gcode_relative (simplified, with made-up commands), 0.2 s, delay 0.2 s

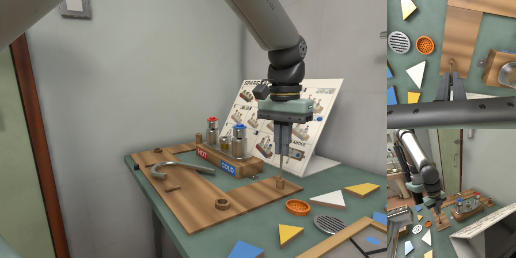R 604 -232 109, 1 0 -100, 24 97 0, 5. Base. Camera 76 -345 285, 80 56 -23, 56 -82 -4

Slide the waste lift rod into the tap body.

G91 G1 X-0.4 Y0.2 Z1.4 A0.0 B0.0 C0.0 S0.3
